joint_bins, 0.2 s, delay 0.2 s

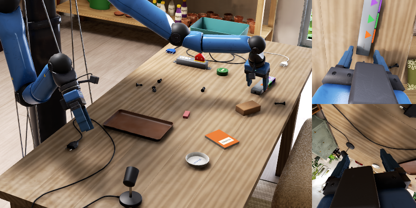R joints -5 12 124 0 -98 126, 575 -169 133, 62 6 -79, -69 52 -50, 94. L joints 39 53 42 -20 -89 71, 543 685 44, -13 33 -93, 93 36 -1, 62. Torso joints 585. Base. Camera 1827 -837 970, -70 53 -47, 59 80 2

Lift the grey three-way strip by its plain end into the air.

128 128 128 128 128 128 255 129 130 120 128 134 130 168 128 128 128 128
